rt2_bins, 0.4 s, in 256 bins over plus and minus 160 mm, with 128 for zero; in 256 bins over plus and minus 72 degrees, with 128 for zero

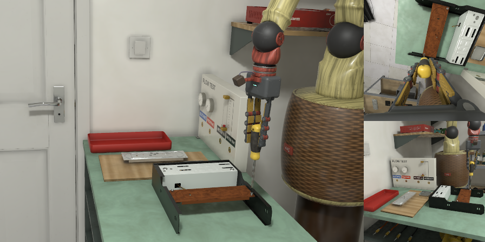R 429 223 235, 0 -1 -100, 24 -97 0, 31. Camera 976 1344 620, -27 -92 -27, -96 26 5

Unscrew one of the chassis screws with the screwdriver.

0 127 128 129 128 128 45 213
